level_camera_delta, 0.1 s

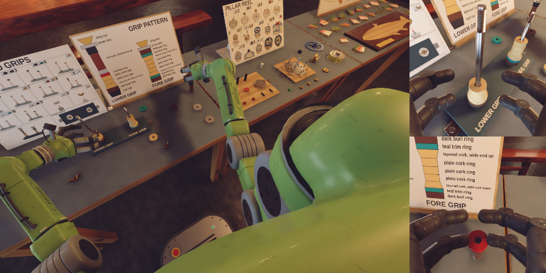R -73 518 699, -55 49 67, 77 0 63, 11, tips 18 -18 128, 18 8 127, -18 19 130, -18 -19 130. L -449 555 365, 28 50 82, 95 0 -32, 56, tips 18 36 137, 18 -36 137, -18 -37 138, -18 37 138. Base. Camera 1450, 0 85 53, 100 0 0

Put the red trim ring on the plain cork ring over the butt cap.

R459480462500490500499t500500500i500500500m500491496r500510496 L483493462500500500501t500500500i500500500m500499500r500500500 B500500500
